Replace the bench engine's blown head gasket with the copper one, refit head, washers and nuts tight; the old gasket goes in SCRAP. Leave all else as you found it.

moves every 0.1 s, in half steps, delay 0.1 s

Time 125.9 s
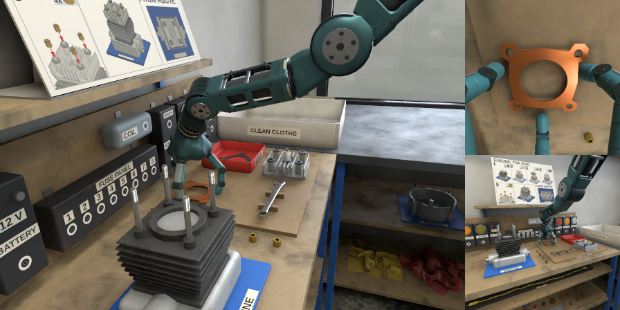C522 R473593423499600500563500423092t500440653i549528652m460523652e543511391

Rm510494500
Rm510494500
Rm510494500
Rt500503500i498499501m502499500
Rt500510500i489494500m507496498
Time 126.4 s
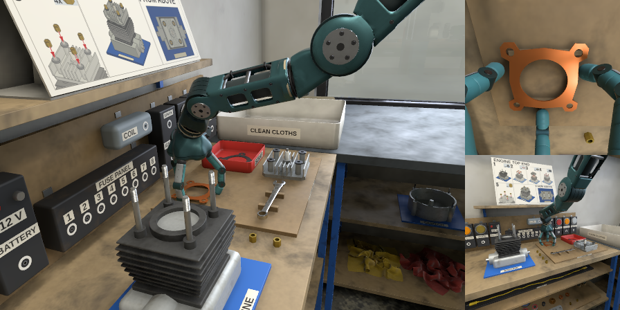C522 R473593423499600500563500423086t500440653i549528652m468518652e543511391

Rt500517499i480488498m514492495
Rt500520498i474485496m520488492
Rt500517498
Rt500519497i475485495m515491494
Rm514492495
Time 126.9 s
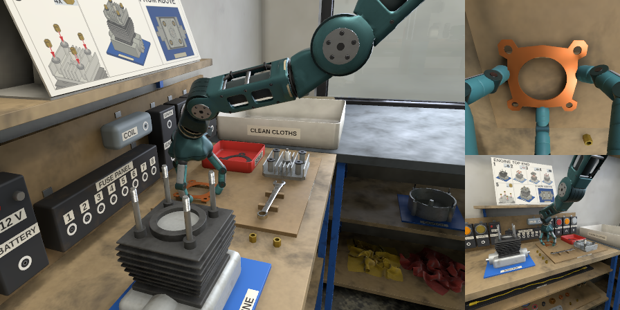C522 R474593424501600501563500422073t500447652i546526652m475514650e543511390

hold
Ri475485495
hold
Ri475484496
R500508500i475484496
R500504497i475484496
R500502497i476484495
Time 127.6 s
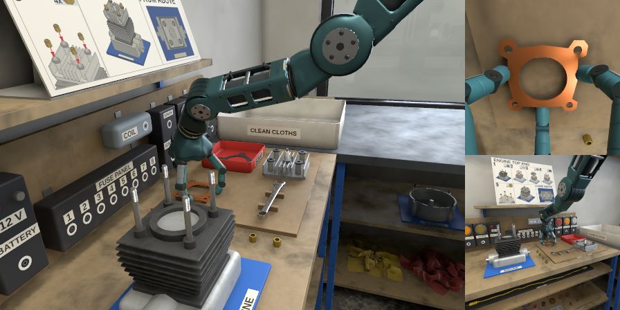C522 R474593423501600501563500423073t500448652i546526652m475514650e543511390

R499498496i476484495
R500488497i476483495
R504478499i476483495
R521476493i476483495
R541476484i476483495
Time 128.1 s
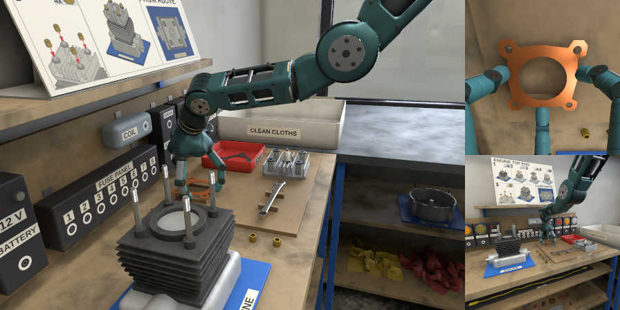C522 R476589422500600501563501423073t500448652i545526652m475514650e548515389

R551472474i477483495
R547464465i477482495
R527442450i477482495
R507420436i477482494
R494406429i477482494
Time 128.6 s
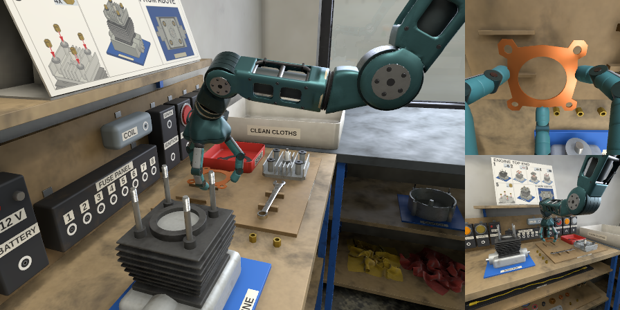C522 R485573409499600501563501423073t500448652i545526652m475514650e560524381

R491404429i477482494m513493495
R491400429i477481494m513493495
R493400428i478481494
R494404424i478481494
R491412418499498499500i478481494
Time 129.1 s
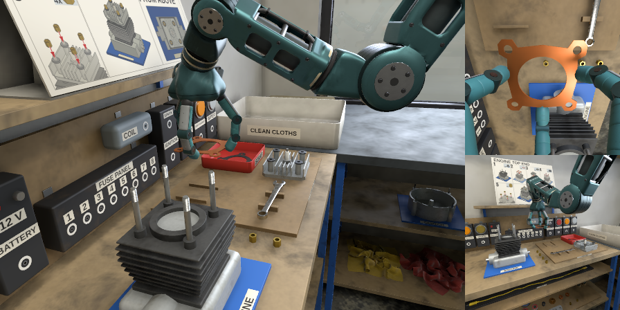C522 R483549391499600501563501423073t500447652i545526652m475514651e554521375

R488438404i478481495
R487468391i478481495m513493496
R487488383i478481495
R486496381i478481495
R490498380i478481494
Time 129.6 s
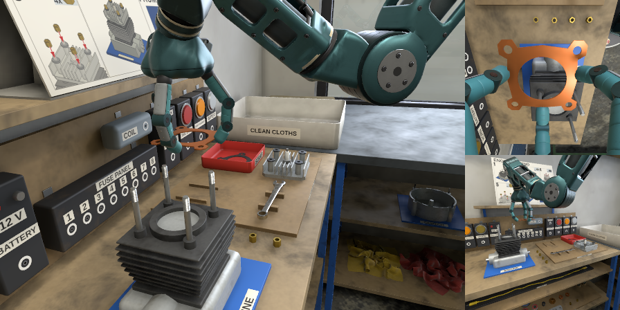C522 R480541362500600501564501423073t500447652i545526652m475514651e547515361

R491500384497500500500i478480494
R494506407i478480494
R496512436i478480494m512493495
R500508469t501519497i478480494
R500502492t501519497i478480494
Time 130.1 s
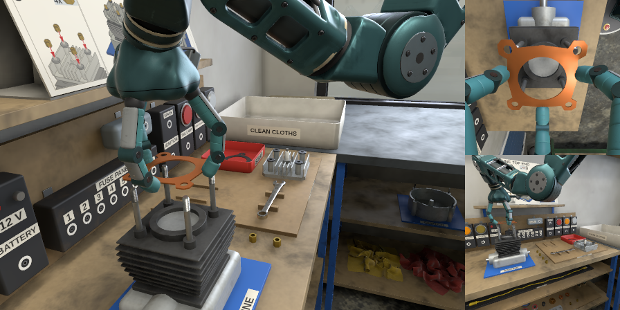C522 R478542341500600500564500423073t500447652i545526652m475515651e545511351

Rt501519497i479480494
Rt501519497i479480494
Rt501519497i479480494
R500504500500498500500t501519497i479480494
R501508499501496499500t501519497i479480494m511493495
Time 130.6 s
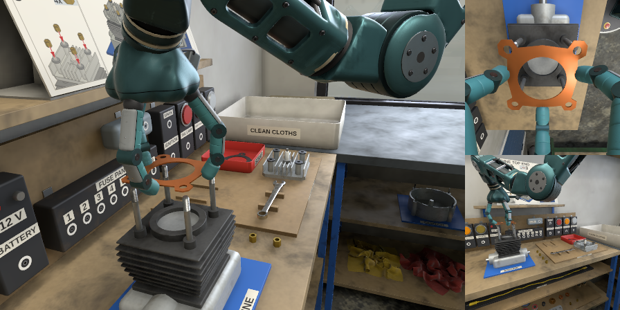C522 R478543341500600500564500423073t500447652i545526652m475515651e545511351

R501510501i479479495m511493496
R501512501i479479495
R500512500i479479495
R500512500i479479495m511493496
R500524500i479479495
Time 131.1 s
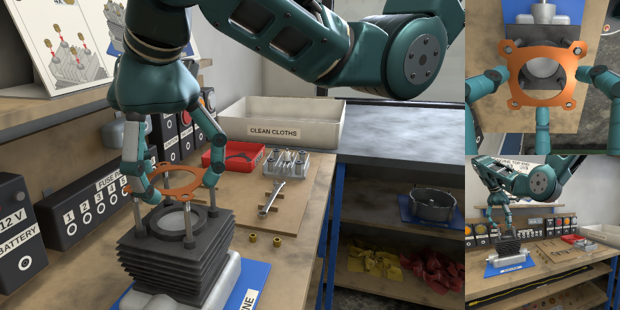C522 R478546341501600500565500424070t500448652i545526652m478513651e546512351

R500540500i478481495m513492494
R500548500i478481495m507496496
R500544497t500523496i479481493m509495496
R501542496t501520496i486483494m498500504
R500534494i487483495m497501505
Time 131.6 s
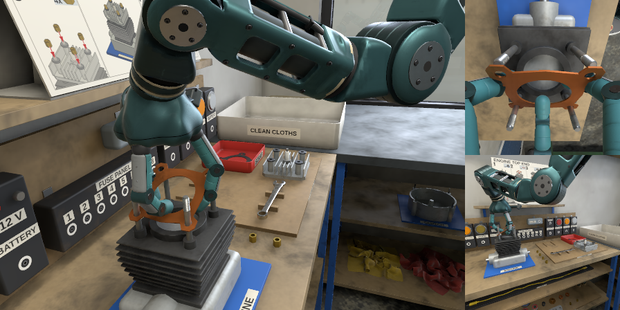C522 R478555342500600500565500424032t500461651i528516649m498501639e548514352

R500528494t501513498i490484496m489505510
Ri487493497m495503506
hold
hold
Rt500485502i507504501m498501501
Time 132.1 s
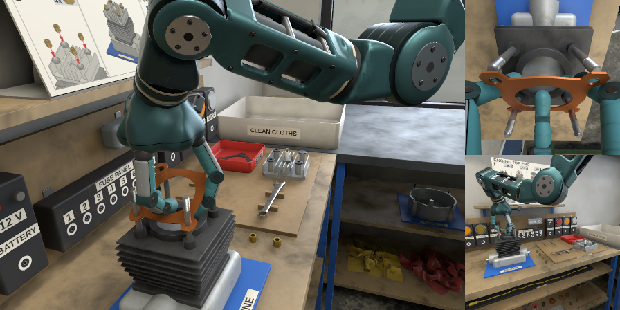C522 R478556341499600499564499423030t500464651i526515649m503498638e548514353

Ri510506503
Rt500485501
Rt500485500i510506502
Rt500485499i510506501
Ri510506501m496502504
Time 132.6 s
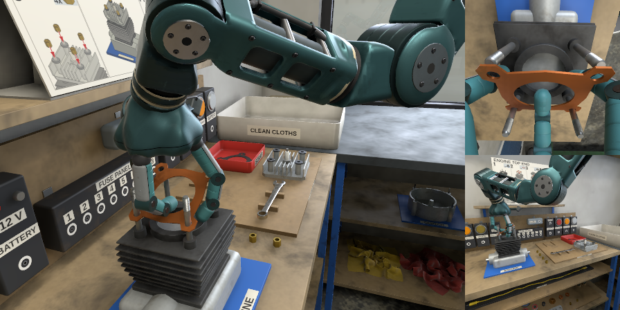C522 R478557340499600499565500424061t500439652i541524652m506496633e548514352

Rt500492500i510506501
Rt500495501i509505500
Ri508504499
Rt500499500i506504498
Rt500502499i506504498m498501503
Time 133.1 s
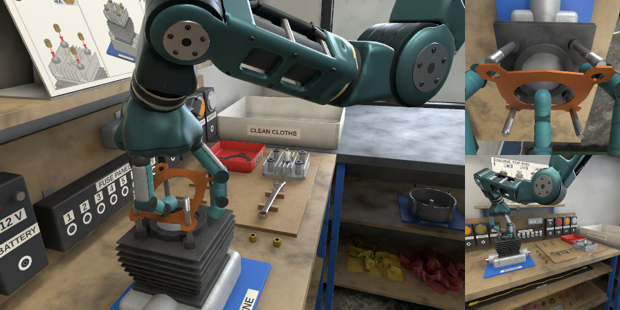C522 R478557340499600500565500424074t500432653i553530651m506496632e548514352

Ri506504498
Ri506504498
R504508504
R503500506t500499500
R501488504
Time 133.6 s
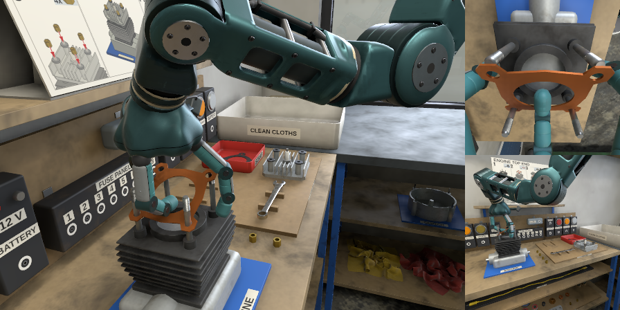C522 R478557341500600500565500424078t500434652i559534649m506497633e548514352

R501476501m498501502
R500468500t500498501i500500501
R501470499t500497501i499500502
R500476500t500497500i498499502
R500482500t500497500i499499502
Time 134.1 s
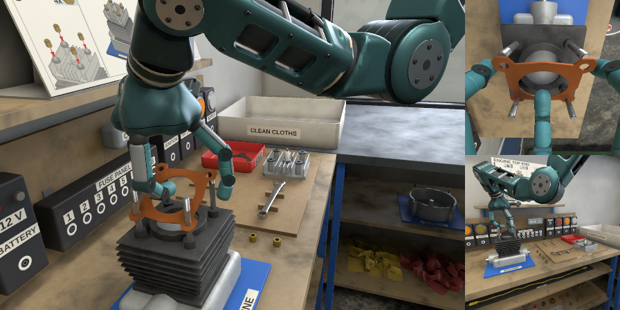C522 R478549341500600500565500424078t500431653i559534651m504498635e547513352

Ri500500502
Ri501501501
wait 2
Rt500495500i502501500m501499502
Rm492505507
hold
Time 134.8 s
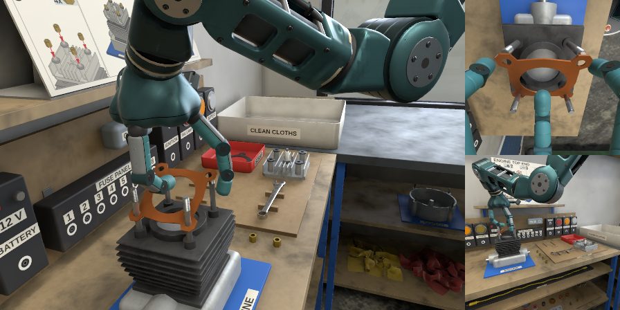C522 R478549341501600500565500424083t500425653i561535652m504498637e547513351

Rm492505506
Rt500499500m492505506
Rm491505506
Rm491505505
Rm491505505
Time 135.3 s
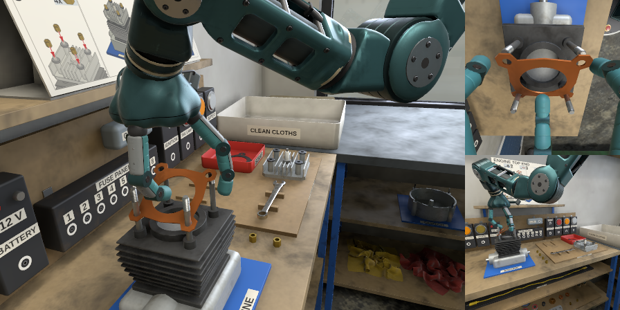C522 R478549341501600500565500424089t500423653i561535652m491505646e547513351

Rm491505504
Rm491505504
Rm492505503
Rm492504502
Rm493504501
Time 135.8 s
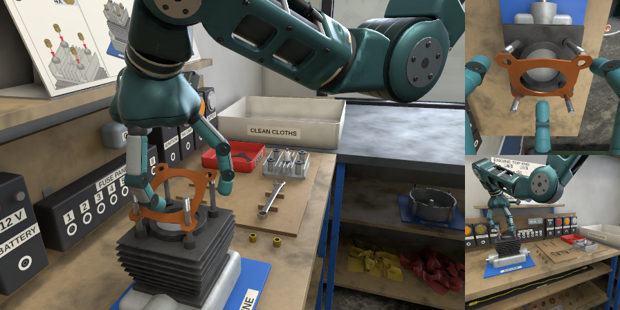C522 R478549341501600500565500424098t500423653i561535652m479512651e547513351

R500506500m493504501
R500514500m493504500
R501524501m493504500
R500528500m493504500
R500530500
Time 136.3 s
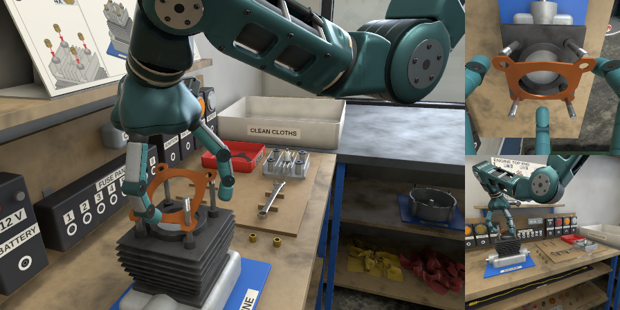C522 R478553341501600500565500424106t500423653i561535652m469518652e548514352

R500528500
R501524501
R500516500
R500508500t500501500
R500502500
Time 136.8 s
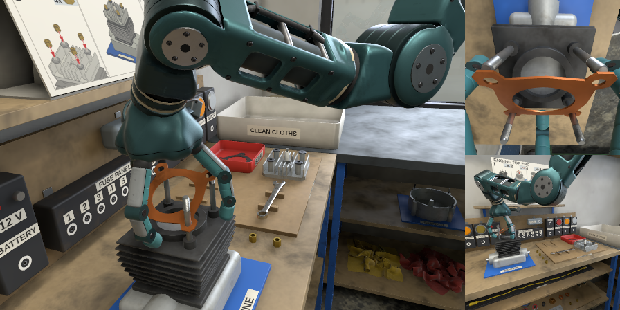C522 R478559341501600500565500424108t500423653i561535652m465520652e549514352

hold
hold
Rm506497501
Rm505497501
Rm505497501
Rm507496500
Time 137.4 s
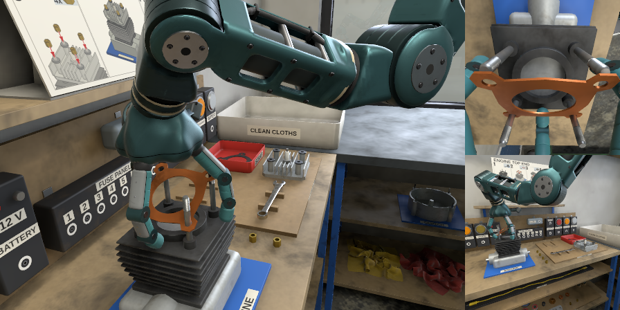C522 R478559341501600500565500424104t500424653i561535652m470517653e549514352

Rm507496499
Rm507496499
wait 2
Rm504498499
Rt500499500m505497499
Rm507496499
Rm507496499
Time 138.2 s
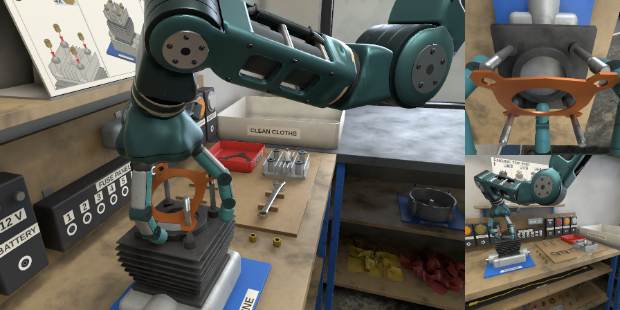C522 R478559340500600500565500424099t500423653i561535652m478513653e549514352

Rm507496498
R501498504
R501494504m505497497
R501490504m503498498
R503490503m500500498
R501488501m497502499
